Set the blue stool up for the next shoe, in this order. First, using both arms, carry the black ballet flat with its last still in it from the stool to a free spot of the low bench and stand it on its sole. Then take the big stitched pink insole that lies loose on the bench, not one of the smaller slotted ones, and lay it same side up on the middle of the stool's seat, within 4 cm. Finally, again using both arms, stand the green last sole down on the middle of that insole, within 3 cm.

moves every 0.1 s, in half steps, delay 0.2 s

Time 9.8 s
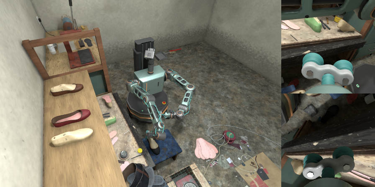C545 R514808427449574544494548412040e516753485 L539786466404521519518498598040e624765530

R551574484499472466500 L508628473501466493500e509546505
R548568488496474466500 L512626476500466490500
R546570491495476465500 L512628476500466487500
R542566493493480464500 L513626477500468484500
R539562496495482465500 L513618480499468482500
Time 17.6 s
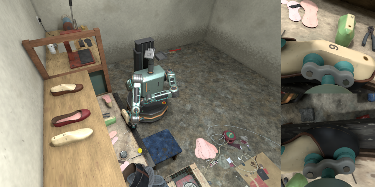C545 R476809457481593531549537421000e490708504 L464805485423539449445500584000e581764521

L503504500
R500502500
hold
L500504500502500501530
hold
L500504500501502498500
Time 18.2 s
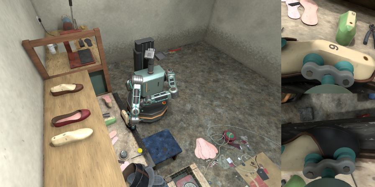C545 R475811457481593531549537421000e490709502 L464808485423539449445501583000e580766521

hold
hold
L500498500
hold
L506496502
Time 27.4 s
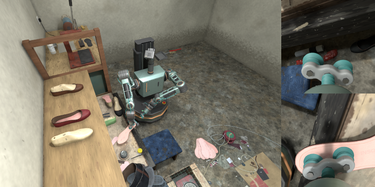C545 R482807452501600499449500414000e467701509 L499823490438562452482548586040e598750525

R608506509500486497500e559506493
R608514509502484497500e563512489
R607518511502484497500e561518485
R605528510501484498500e561524482
R602536510501484498500e563530479
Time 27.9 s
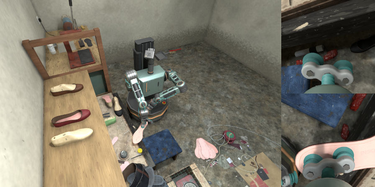C545 R507807454501600499460500408000e480702508 L499823490438562452482548586040e598750525

R598546509501484498500e563538476
R592556507500484497500
R585568506500484497500
R574578503501484498500
R564588500501486498500
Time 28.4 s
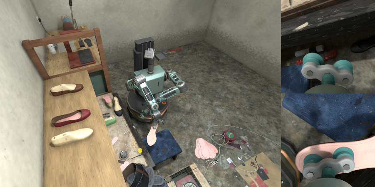C545 R534818457501600500474500404000e497711503 L499823490438562452482548586040e598750525

R554596500501488498500
R541600497498488499500
R531604494498490499500
R521606493500490500500
R511604493501492498500
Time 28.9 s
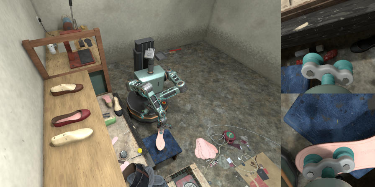C545 R550841457502600500486500401000e512729494 L499823490438562452482548586040e598750525

R505586494501494498500
R501564496
R500542497
R498528499
R498514499500500500500
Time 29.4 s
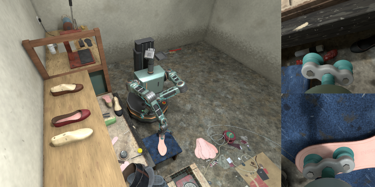C545 R553865455502600501492501400000e519748488 L499823490438562452482548586040e598750525

hold
hold
R497508500500500500530
hold
hold
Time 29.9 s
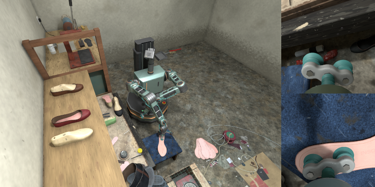C545 R553868455502600500492500400000e519751487 L499823490438562452482548586040e598750525

hold
hold
hold
R500496500
R500488500
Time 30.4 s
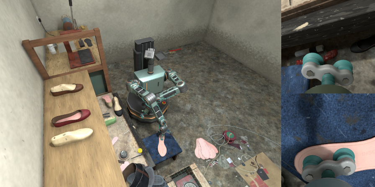C545 R553868455502600500492500400040e519752487 L499823490438562452482548586040e598750525

R500468500e501472511
R498438499
R488416493494492498500 L495496503501502498500
R467412484485478493500 L487492510504506495500
R446412478479468488500 L480490515507508495500
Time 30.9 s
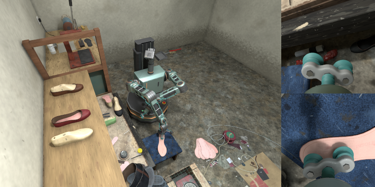C545 R553859455502600499493500400040e519746489 L499823490438562452482548586040e598750525

R433406478476468486500 L479488517507506495500
R425402481476474486500 L479488517508506496500
R420402488477480487500 L480488515509508495500
R417404495479486488500e421414544 L484488510508508496500
R413404503482490488500e416420551 L485488509507506498500
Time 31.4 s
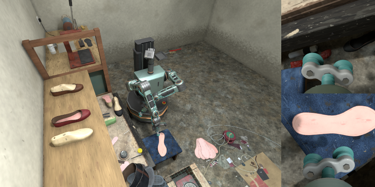C545 R537835450515597481516479404040e506722496 L494820494438567460489543590040e594747525

R413408507484494488500 L485490509508506499500
R407412510484498488500 L485488506508506499500
R405416516483500486500 L489488504508506499500
R404416521484502485500 L492488504508506499500
R407422523487506484500 L492488501509506502500
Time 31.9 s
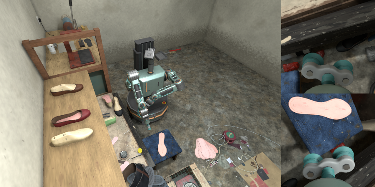C545 R514811451528590467518461410040e482702509 L490817496437571469495537593040e591745526

R409432527488508486500e423466584 L492486501509506502500
R411440528490508487500e522466584 L494486501507504501500
R404438531490510484500e586470572 L497486500507504501500
R398434534489514481500e582482551 L499486502510506503500
R394440536489516478500e537492527 L497484500510506503500
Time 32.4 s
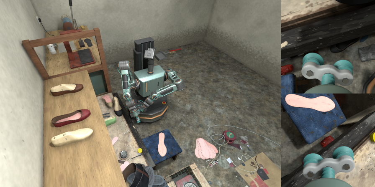C545 R490793458538581455507449415040e463691530 L488814497435573477500530595040e591744526

R390450538490518477500e500496513 L498482499509506505500
R385458541493522477500e475500503 L500480497509506505500
R384466543494524475500e457502493 L502480497511506506500
R383476544497528472500e440506485 L505478494511506506500
R381488543501530470500e427512480 L505478494512508507500
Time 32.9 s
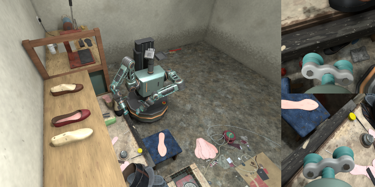C545 R458778470544566439479442421040e468688538 L488809496431572488504520598040e593744526

R378500543503534467500e412518476 L505476494512508507500
R379514542507536465500e404526472 L508474493514508508500
R382532539512540463500e397534469 L512470492514508511500
R390550535518544461500e398544467 L513472490514508511500
R402568529524546458500e404550469 L512472489513508513500
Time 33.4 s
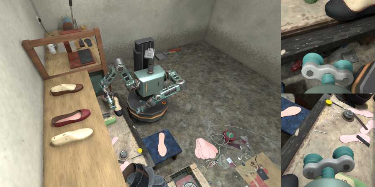C545 R431777480542556428444454431040e451692534 L489803495427568500509511599040e596746526

R420580523528546458500e416552471 L512474489513510513500
R441588517531542461500e430550472 L512476489511508512500
R461578510528534468500e449540474 L507482491510506510500
R481548505517520483500 L504490495
R493516502507508495500 L502496497503502502500
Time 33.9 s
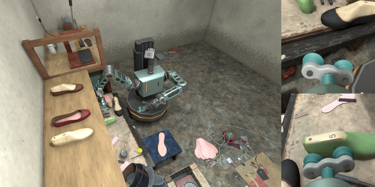C545 R410796487534558426412494454040e427704527 L492797492420559512516501599040e601750526

L502498501
hold
R502504491500498500460
R502522471500494500500
R503538454500490500500
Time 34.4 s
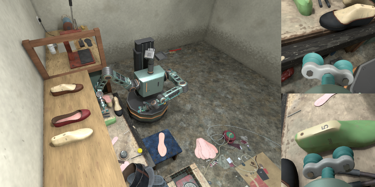C545 R408800487533560427409500459040e424707525 L493796491419557514517499599040e602751525

R509540453
R514530463
R517522473
R512520479
R508516483
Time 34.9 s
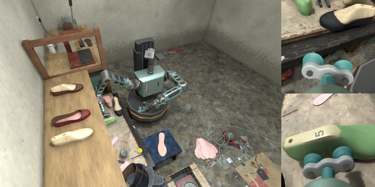C545 R411808476537560429411501455000e420713519 L493796491419557514517499599040e602751525

R507510488
R505504494
hold
hold
R502502497
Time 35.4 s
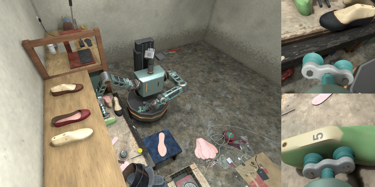C545 R412811474536560429411500455000e420714517 L493796491419557514517499599040e602751525

R502504494
hold
R501502498
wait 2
R502502497
R504504495
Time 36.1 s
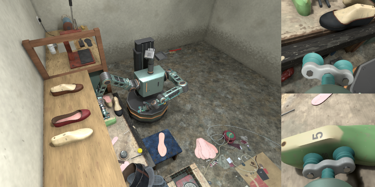C545 R412812473536560429411500455000e420715517 L493796491419557514517499599040e602751525

hold
hold
hold
R496492505
R494484511
R496478512493504497500
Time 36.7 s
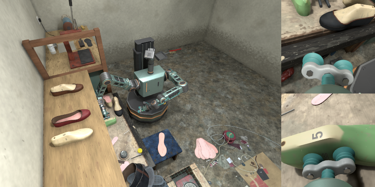C545 R413812472536560429411500455000e420715516 L493796491419557514517499599040e602751525

R499476507485508493500
R502488497487506494500
R506502487
R508512483
R507510485
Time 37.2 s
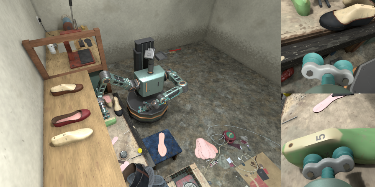C545 R412808474536554423409500458000e418714520 L493796491419557514517499599040e602751525

R503506493
hold
hold
R517502488506500502500
R535502479509498505500
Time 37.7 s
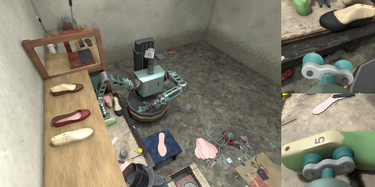C545 R413809471536553423409500458000e417716519 L493796491419557514517499599040e602751525

R548502475515496507500e566480453
R554504477517496508500e586484438
R569506481521492509500e597480442
R582508491521486509500e599476459
R590506506518478509500e585478473
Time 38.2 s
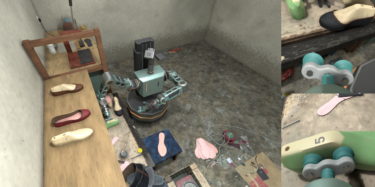C545 R422809467534558426409500458000e428712512 L493796491419557514517500599040e601751525

R589506523513472506500e562484486
R578506534507466503500e536490493
R567506544505460504500
R554504548503458502500
R545502549503460502500
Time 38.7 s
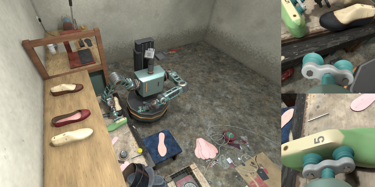C545 R443809469543566439418500442000e444708507 L493796491419557514517499599040e602751525

R538502546504460501500
R535500543504460501500 L500500500
R529500541504460501500
R527500540503460502500
R524500537503460502500
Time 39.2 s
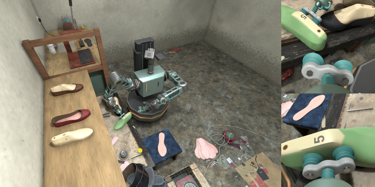C545 R454810480561567457443499418000e444707507 L493796491419557514517499599040e601751525

R521498535504460501500
R519498533504460501500
R517498529503464500500e522504485
R511498519502476501500
hold
